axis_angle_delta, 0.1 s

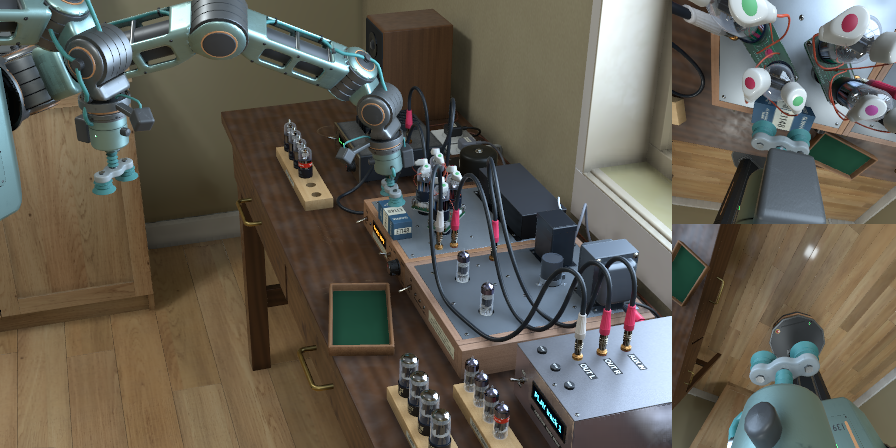R 458 17 374, 0 0 -100, 0 -100 0, 40. L 608 590 128, 10 9 -99, 71 -70 1, 40. Camera 1381 -949 1010, -44 76 -48, 87 50 -2

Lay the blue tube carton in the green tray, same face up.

right position: 0.1 0.1 0.0
left position: 0.3 0.3 -2.1; rotation: 0.58 0.13 -0.80 0.3; gripper: 0.0
